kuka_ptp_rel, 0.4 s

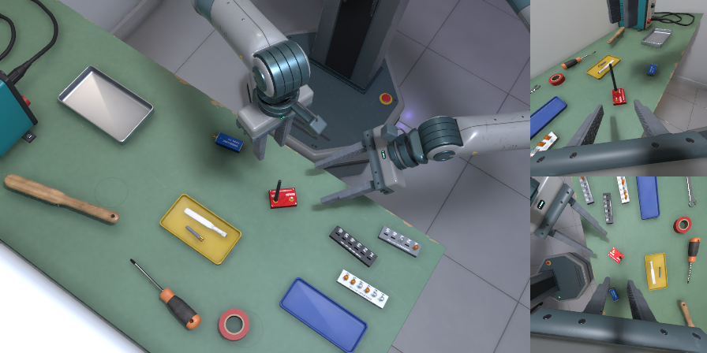R joints 91 -9 -70 56 79 -107 172, 667 134 214, 0 0 -100, 95 -32 0, 40. L joints 63 69 -75 120 75 -36 2, 609 250 84, 50 -57 -66, -75 -66 0, 71. Torso joints 652. Camera 1090 346 1156, -36 -18 -92, -57 82 6

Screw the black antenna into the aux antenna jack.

END
